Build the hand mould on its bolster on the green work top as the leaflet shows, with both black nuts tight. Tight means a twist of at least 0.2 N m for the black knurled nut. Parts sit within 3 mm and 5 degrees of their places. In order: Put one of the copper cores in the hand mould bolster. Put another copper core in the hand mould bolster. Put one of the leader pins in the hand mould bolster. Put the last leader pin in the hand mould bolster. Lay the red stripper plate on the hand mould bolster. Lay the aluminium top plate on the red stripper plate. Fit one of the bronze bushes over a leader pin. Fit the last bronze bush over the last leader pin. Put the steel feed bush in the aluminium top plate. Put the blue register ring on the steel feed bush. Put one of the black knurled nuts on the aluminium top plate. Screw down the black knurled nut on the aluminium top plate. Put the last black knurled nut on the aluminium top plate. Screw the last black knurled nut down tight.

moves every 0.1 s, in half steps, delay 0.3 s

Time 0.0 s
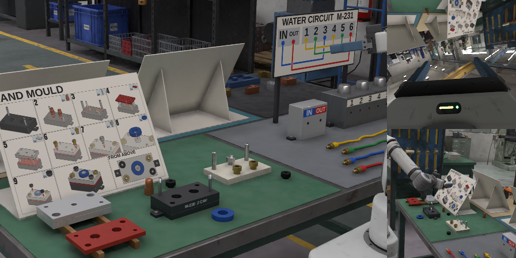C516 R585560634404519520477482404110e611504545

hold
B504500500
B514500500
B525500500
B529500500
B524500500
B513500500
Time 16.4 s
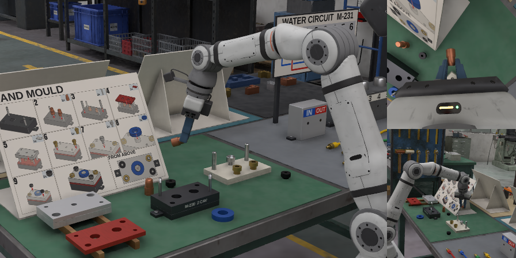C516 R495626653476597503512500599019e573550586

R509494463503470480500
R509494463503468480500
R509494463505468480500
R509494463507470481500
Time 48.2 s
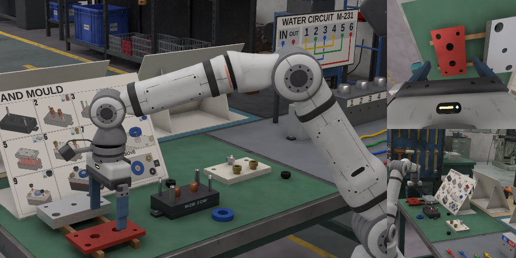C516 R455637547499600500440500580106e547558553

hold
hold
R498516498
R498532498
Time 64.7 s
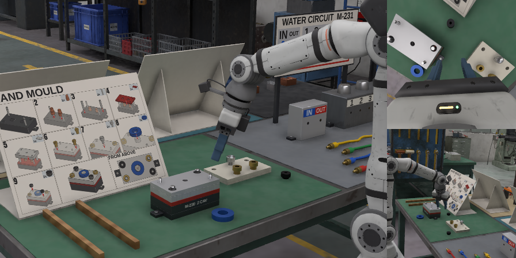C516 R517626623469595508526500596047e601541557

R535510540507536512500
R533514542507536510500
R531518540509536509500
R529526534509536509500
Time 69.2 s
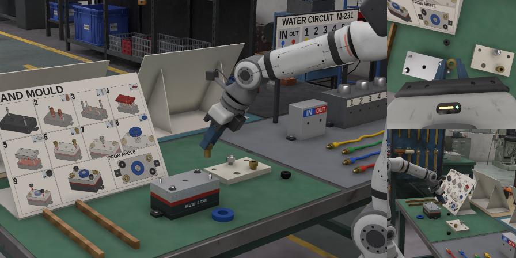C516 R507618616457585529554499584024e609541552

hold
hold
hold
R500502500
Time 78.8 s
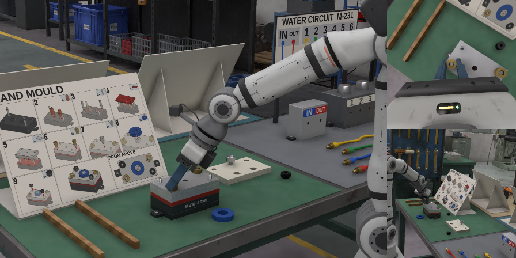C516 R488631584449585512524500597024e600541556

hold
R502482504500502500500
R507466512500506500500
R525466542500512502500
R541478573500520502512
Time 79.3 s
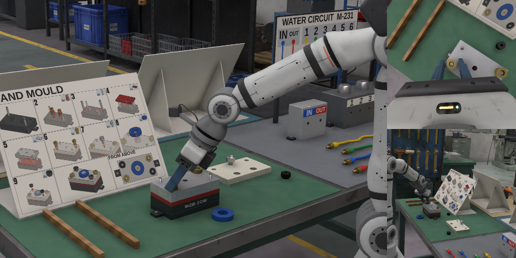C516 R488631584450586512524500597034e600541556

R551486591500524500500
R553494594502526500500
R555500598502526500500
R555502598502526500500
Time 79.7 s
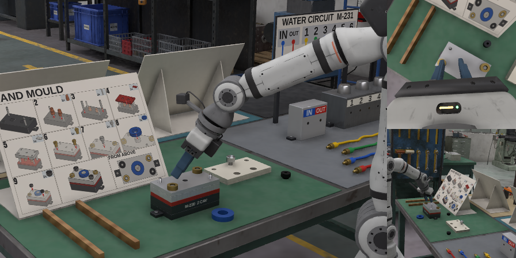C516 R492625593450585517532500595036e605541555

R555504596500526500500
R555504596500526500500
R555504598502526500500
R555504598502526500500
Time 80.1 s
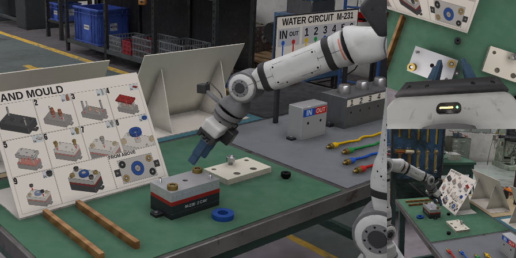C516 R505624616454585527552500586046e606541553

R555508596502526500500
R555514596502526500500
R551524591502524500500
R546534581502522500500
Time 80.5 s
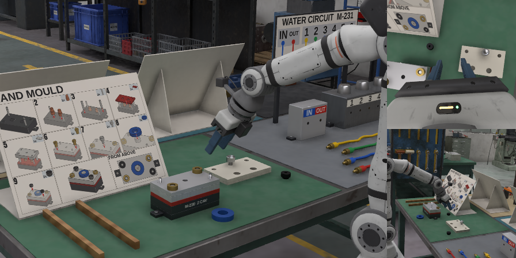C516 R516625635459585534565501576046e604541555

R530536552502518498500
R514532525502512498500
R505520508
hold
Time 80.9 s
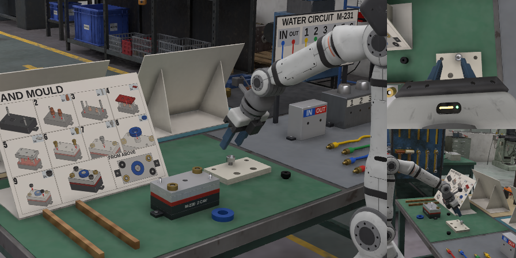C516 R527630654465584541577501563046e598541562

hold
hold
R493514509
R487528515
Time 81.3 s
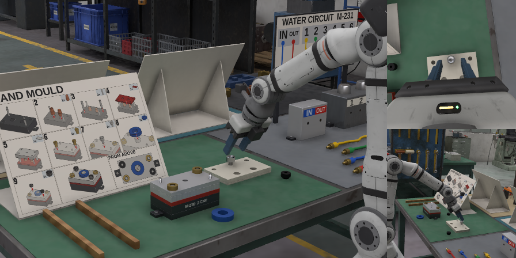C516 R529634657468584543581500559046e596541564

R489532513
R496524504
R500512500
R500506500
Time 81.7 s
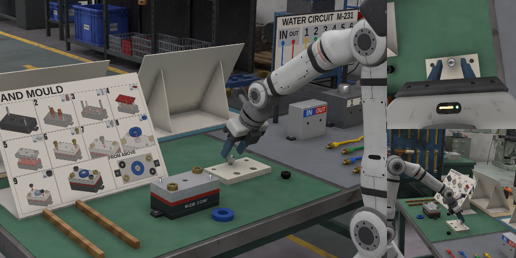C516 R527639659469584543581500559046e593542568

hold
R500500500500500500460
R500498500500500500460
R500498500500500500460
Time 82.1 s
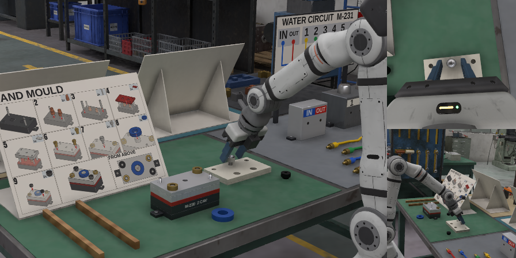C516 R527641659468584543581500559046e593542569

R500500500500500500461
hold
hold
hold
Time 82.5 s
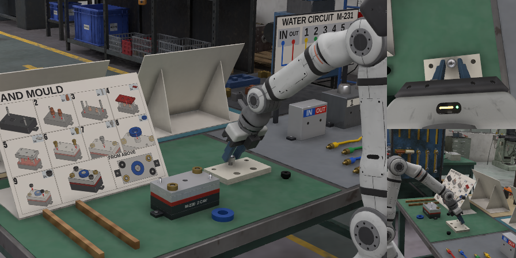C516 R527641659468584543581500559025e593542569

hold
R500486500
R498470498
R493448484500494500500
R484436469500486502500
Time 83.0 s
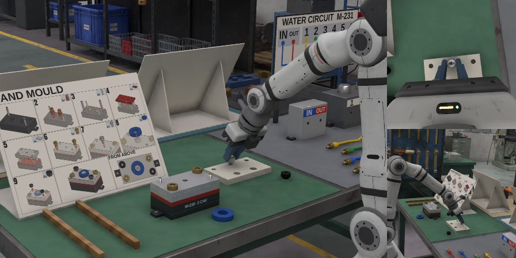C516 R527641659468584543581500559023e593542569

R472440446500482502500
R461452427500480500500
R456462415500478500500
R455470411500476500500
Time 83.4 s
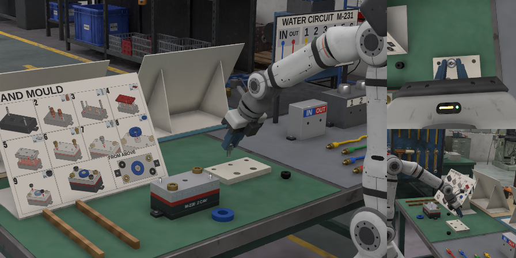C516 R523628653464584541575500566023e598541562

R453478409498478500500
R451482409498478500500
R453482409498478500500
R453484407498478500500
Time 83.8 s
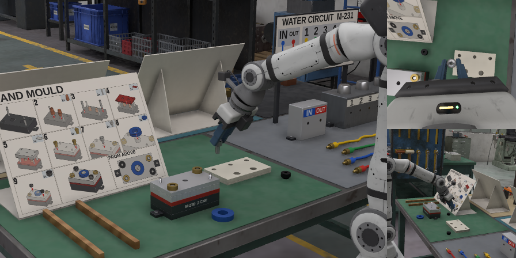C516 R514621634459584535564499577023e604541554

R453488407500476500500
R453492409500478502500
R456504413498478502500
R460518423498480500500
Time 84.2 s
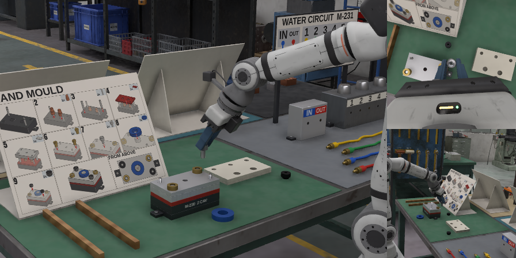C516 R503617614454584528550499587023e608541552

R472526450498486500500
R488526477500492500500
R498518494500496500500
hold
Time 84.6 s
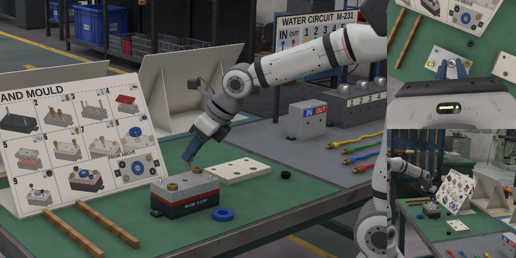C516 R495620598450584521538500593023e608541554

hold
hold
R500504500
R498512500
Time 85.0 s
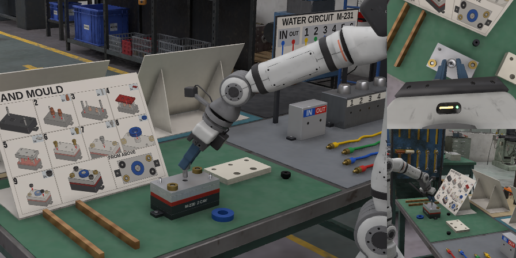C516 R495623597450584520536500593023e607541554

R498516500
R500518500
R502520500
R498524502
R500520502
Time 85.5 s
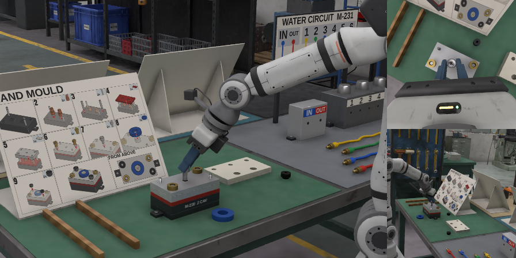C516 R495625597450584520536500593023e606541554

R500518500
hold
R500504500
hold
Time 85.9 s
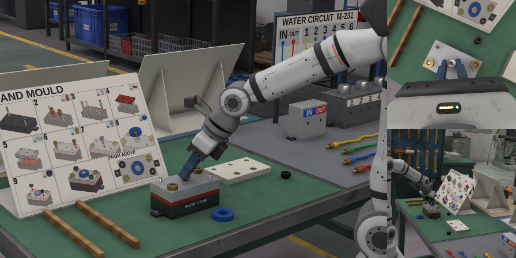C516 R495629597450584520536500593023e604541555

hold
R500504500500500500510
hold
hold
hold
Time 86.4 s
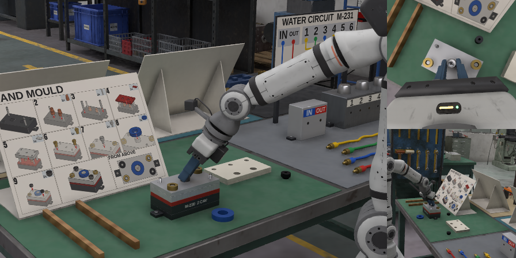C516 R495630597450584520536500593023e604541555

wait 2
R500484500
R502466498
R519452489498498496500
R540450475498496494500
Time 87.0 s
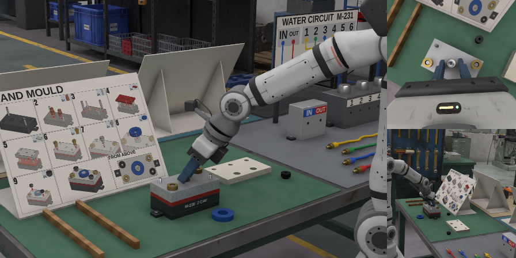C516 R495631597450584520536500593033e604541555

R561476461498496494500
R573514453498496494540
R573540455498496494540
R567554459498496494540
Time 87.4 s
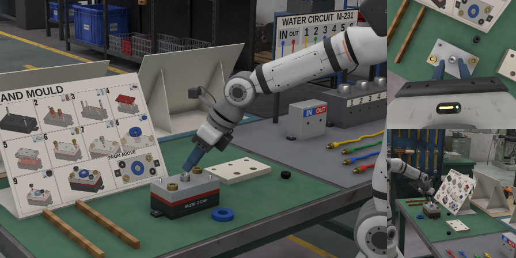C516 R499622595451585518535500594033e611541552

R550568468498496494537
R532576478498496494500
R515562489498498494500
R506540498
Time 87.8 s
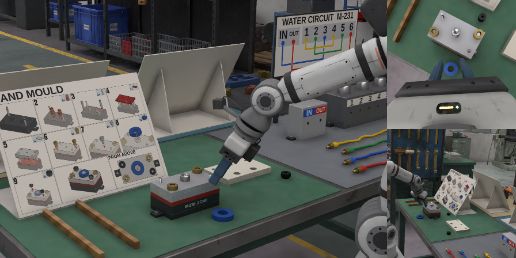C516 R515628585454587516532500595046e625543548

R502518500
hold
hold
R500500500
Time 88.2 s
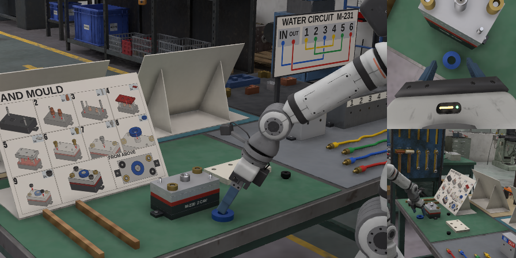C516 R519642582457589514531500595074e622543549

R498502500
R490512503
R484520505
R488524505
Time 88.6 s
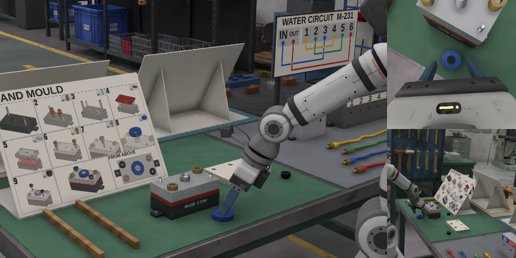C516 R519642582457589514531500595074e622543549

R496522502
hold
hold
hold
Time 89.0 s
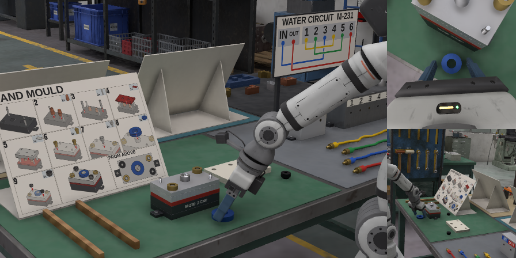C516 R517646583457589514531500595074e617542551

R500500500500500500460
R500500500500500500460
R500500500500500500460
R500500500500500500460
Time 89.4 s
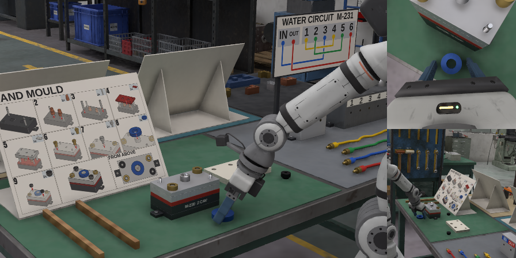C516 R517647583457589514531500595074e616542551

R500500500500500500460
R500500500500500500490
R500500500500500500490
R500500500500500500490
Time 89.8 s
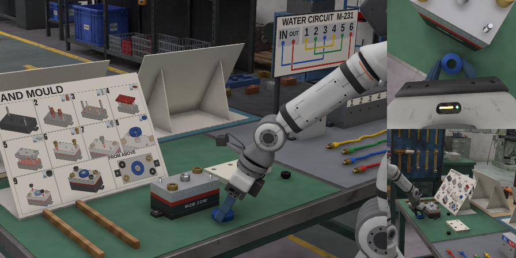C516 R517647583457589514531500595051e616542551

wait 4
R500482500
R498462500
R494434502500502500500
R487414509
R473408518500504500500
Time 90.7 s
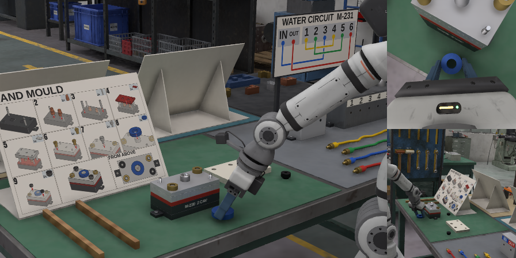C516 R517645583457589514531500595051e617542551

R458416529500504500500
R441432540500504500500
R429450547
R429486547500504500500
